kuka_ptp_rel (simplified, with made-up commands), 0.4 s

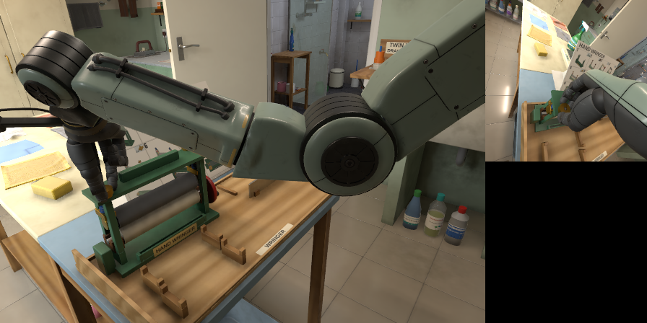R joints 19 41 70 -34 -95 61, 699 -327 986, 1 0 -100, 3 -100 0, 18, tips 20 38 148, 31 76 149, 7 75 149, -13 52 67. Torso joints 692. Base. Camera 540 222 1282, -16 -88 -45, -98 20 -4

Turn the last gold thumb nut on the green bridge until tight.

PTP_REL {A1 -0.35, A2 0.93, A3 -1.89, A4 -1.15, A5 -1.00, A6 3.44}
GRIP(3.3)
